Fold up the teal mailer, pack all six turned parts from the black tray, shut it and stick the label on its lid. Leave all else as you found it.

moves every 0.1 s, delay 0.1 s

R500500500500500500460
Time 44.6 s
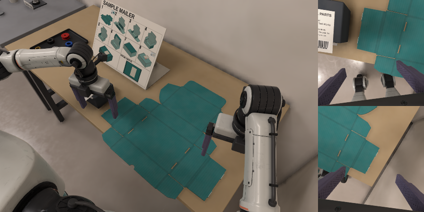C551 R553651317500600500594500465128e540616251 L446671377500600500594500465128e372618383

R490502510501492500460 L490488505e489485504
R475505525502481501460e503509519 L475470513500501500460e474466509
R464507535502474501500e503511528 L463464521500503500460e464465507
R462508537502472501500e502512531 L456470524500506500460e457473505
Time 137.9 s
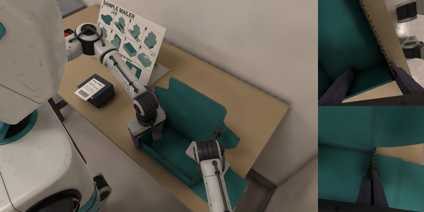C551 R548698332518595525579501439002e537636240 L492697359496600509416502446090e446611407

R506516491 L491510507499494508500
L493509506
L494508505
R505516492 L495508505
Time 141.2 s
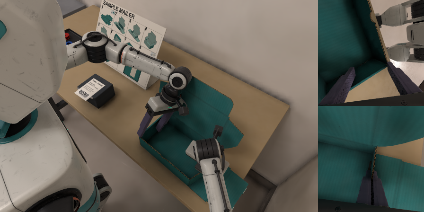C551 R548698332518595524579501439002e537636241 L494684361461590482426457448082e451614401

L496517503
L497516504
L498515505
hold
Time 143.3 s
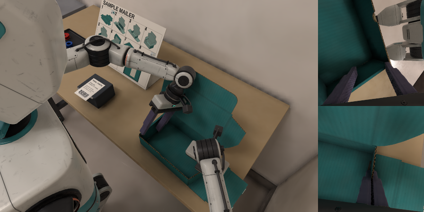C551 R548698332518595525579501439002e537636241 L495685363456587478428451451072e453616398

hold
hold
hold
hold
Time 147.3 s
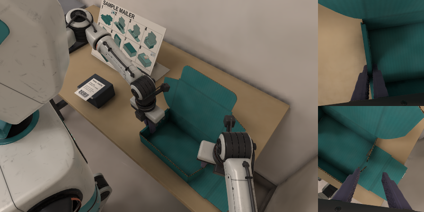C551 R550671319501597524598504481055e538624230 L494692370506600506572500431009e438602414

R521500481502465501500 L492501508
R522507482506466500500 L492501507
R522514482509467499500 L495501505
R523519482511467497500 L498501503
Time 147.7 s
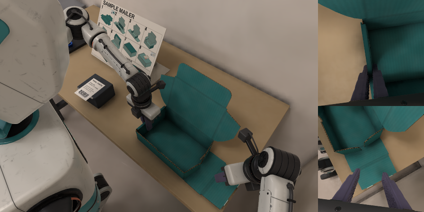C551 R558673312487595528596505526055e536623227 L492692372506600506572500431009e435601416

R523521483512467496500
R522521483512468497500
R516515489509477498500
R507506496
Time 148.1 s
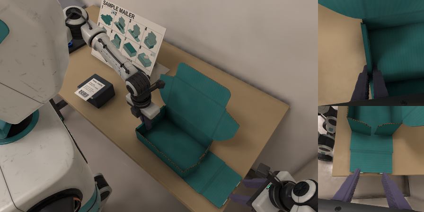C551 R568681304475590536574494567055e534625224 L491692373506600506572500431009e434601416

hold
R499500500500500499500
hold
R500501500
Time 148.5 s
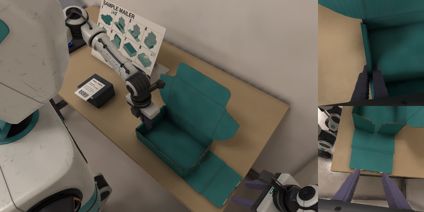C551 R568682304474590536570491571055e534626225 L491692373506600506572500431009e434601416

R501507500 L500501500499500499500
R502516500501501501500 L499500500498500498500
R502521500502502502500 L499500501497500497500
R501521500503501502500 L500500501497500497500
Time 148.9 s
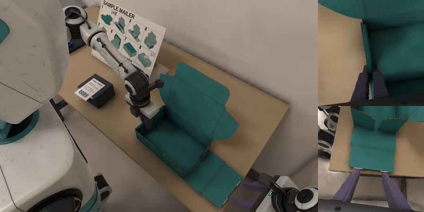C551 R569686304474589537571492570055e534627225 L491692373508600505572498431009e433602417

R501520501503501502500 L499500500496500496500
R502521501503501502500 L499500500496500496500
R496516505
R489508511
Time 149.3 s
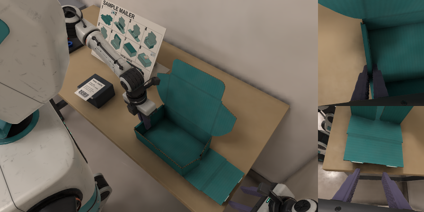C551 R569696305472586542572491568055e533632225 L491692373513599500572490431009e428603420

R490495509501501501500
R495482505502501502500e501492497
R497475503503500503500
R494474506503499504500
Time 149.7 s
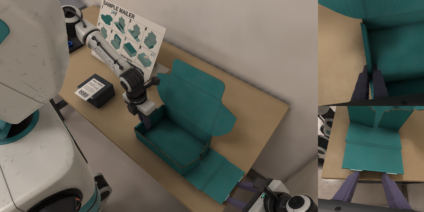C551 R566690308470584544573491567055e534629224 L491692373513599500572490431009e428603420

R494482505502500503500
hold
R499499501
hold
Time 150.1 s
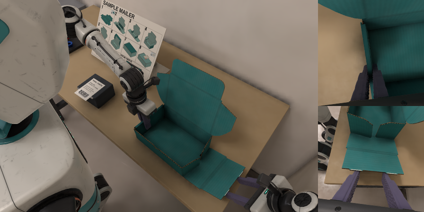C551 R564685309468583546573492567055e534629224 L491692373513599500572490431009e428603420

hold
R493502507501500501500
R485506514
R481512519500500499500 L501500499499500499500
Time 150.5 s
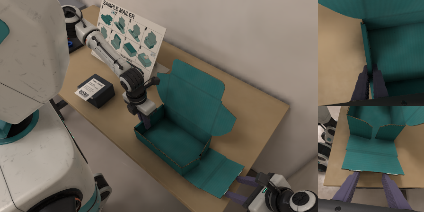C551 R562686311467582546573492567055e534629224 L490692373512599500572491431009e428603420

R480518520498500498500
R480520520497500497500
R481518518496500495500
R482502518497500496500 L506500495497500497500
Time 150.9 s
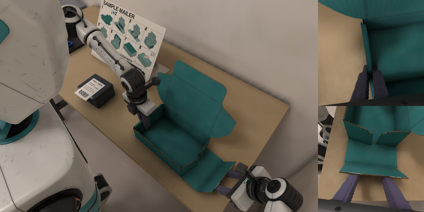C551 R553693320471586542572491568055e534632227 L491692373512599501572492431009e428602420

R489487511497501496500 L501501500501499501500
R488478512496500496500 L501501498503500503500
R484478515493503495500 L502501498503500503500
R484484515488516497500 L502501499503500503500
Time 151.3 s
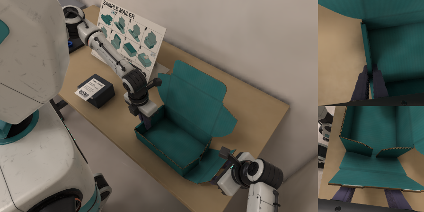C551 R547686325478591536573491568055e536631231 L491692373509600504573496431009e431602418

R487489511484531499500e510492522 L501501499503500503500
R492484504485540502500
R496478497488541504500
R499484496494526503500
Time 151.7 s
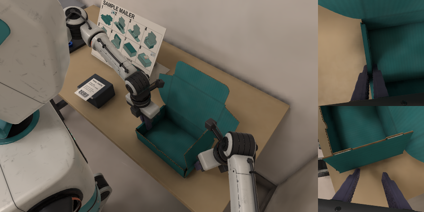C551 R543679327492597523598503521055e540627238 L491692373507600505573499431009e433602417

R500494499498509502500
hold
hold
hold
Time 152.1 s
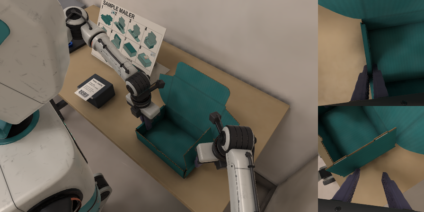C551 R543678327493597522599504514055e540627239 L491692373506600506573500431009e434602416

hold
R499499500
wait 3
R496500502502509505500
R493499505503518511500
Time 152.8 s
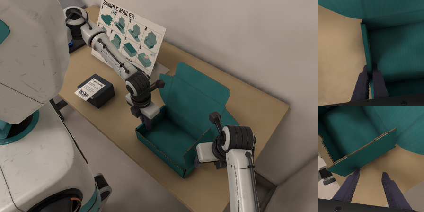C551 R543677327493597522599505514055e540627239 L491692373506600506573500431009e434602417

R492499506503521513500
R492500506503522513500
R491502506503521513500
R490504506503520514500
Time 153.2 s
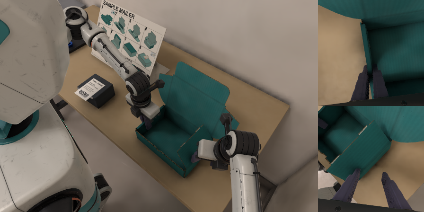C551 R540677329484594529596522485055e539628236 L491692373506600506573500432009e434602417

R489505507502520514500
R489506507501520515500
R487508509499523515500 L501501498500501500500
R487510510496523513500
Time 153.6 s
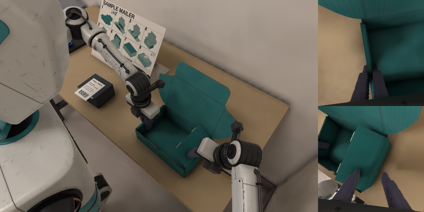C551 R535679331473588539578543454055e537631232 L491692373506600507573500432009e434602416

R489511509491514502500
R494512506485505490503
R497514504482501484503e511496539
R500515502482500482503
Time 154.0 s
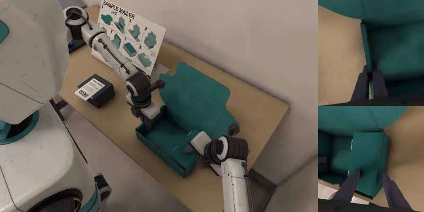C551 R531683335482594529568533435055e540631243 L491692373505600507573501432009e434602416

R501510501489499487503
R501504500496500495495
hold
hold
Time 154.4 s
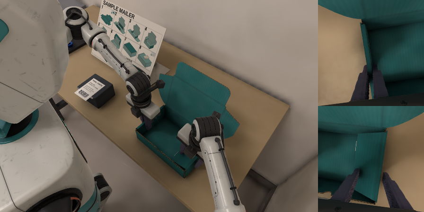C551 R531687335496599515572513431059e541631250 L491692373506600507573500432009e434602416

R501501500500499500505
hold
hold
R502513498495500494492
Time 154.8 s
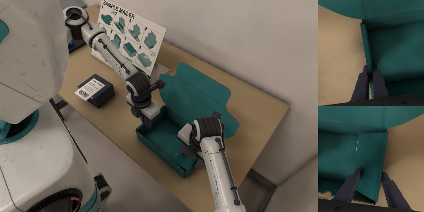C551 R531687335496599516572514432054e541631250 L491692373506600506573500432009e434602416

R504523496490500489480
R504522496492500492500
R505515496497501497474
R505509495 L500501500
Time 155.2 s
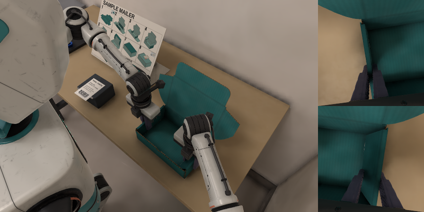C551 R533694333507600505572499431027e541633255 L491692373506600507573500432009e434602416

R505505494500500500490
R507502492500500499490
R508501492499500499490
R506501494498500499491
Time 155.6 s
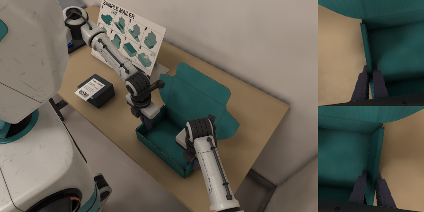C551 R534693332505600507573501432018e541632253 L491692372506600506573500432009e434602416

R504501496498501499492
R504501497499501498493
R503501498499500499495
R502501499500500499495
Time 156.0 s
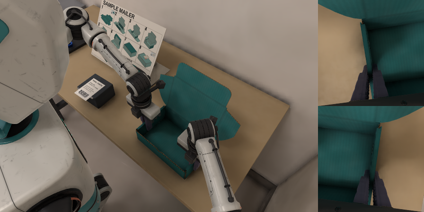C551 R535693331506600506573500431009e541632252 L492692372506600506573500431009e435602416

hold
hold
R501503499 L499501501
R500506500500501500500 L500501500
R500509500
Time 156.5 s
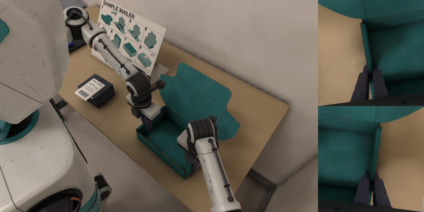C551 R536693331506600506573500432008e541632252 L492692372506600506573500431009e435602416

R500512500
R500515500
R500518499
R500520499
